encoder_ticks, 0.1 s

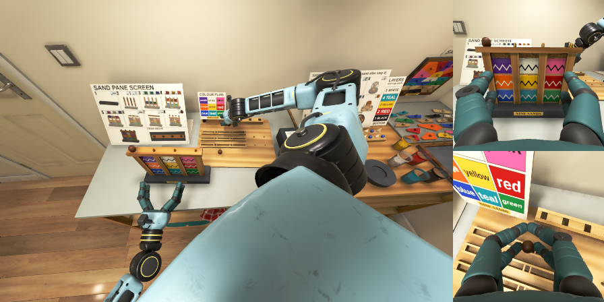R joints 40 84 -71 103 -144 46 -12, 482 -504 92, 50 -31 -81, -52 -85 0, 0, tips 18 -7 130, 19 5 131, -19 15 130, -19 -18 131. L joints 20 37 -80 106 77 32 43, 398 -55 149, 65 -75 9, -75 -66 0, 110, tips 19 63 131, 19 -63 131, -19 -63 131, -19 63 131. Torso joints 770. Base. Head -49 55. Camera 100 -56 659, 38 -42 -82, -75 -66 0
2500,3003,1245,3221,409,2569,1913,0,18,-7,130,19,5,131,-19,15,130,-19,-18,131,2278,2474,1139,3250,2925,2409,2533,110,19,63,131,19,-63,131,-19,-63,131,-19,63,131,770,0,0,2048,1496,2678

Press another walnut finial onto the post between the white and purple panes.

2538,2999,1282,3353,433,2686,1888,0,18,-3,128,19,-4,127,-19,7,127,-19,-10,128,2278,2474,1140,3250,2926,2408,2532,110,19,63,131,19,-63,131,-19,-63,131,-19,63,131,770,0,0,2048,1496,2677
